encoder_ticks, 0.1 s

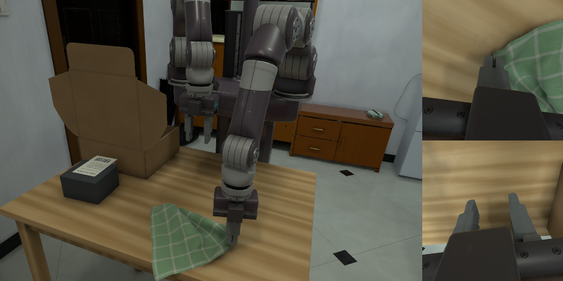R joints -32 7 35 111 0 27 27, 319 -27 193, -1 0 -100, 9 -100 0, 43. L joints -7 51 26 78 1 24 23, 490 136 34, 1 0 -100, 28 -96 1, 2. Torso joints 747. Base. Camera 998 258 510, -86 -31 -41, -36 93 4
1682,2129,2443,3312,2046,2360,2360,43,1970,2630,2347,2935,2054,2323,2307,2,747,0,0,2048

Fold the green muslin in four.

1688,2152,2437,3286,2045,2369,2321,43,1980,2596,2374,2981,2055,2285,2324,4,747,0,0,2048
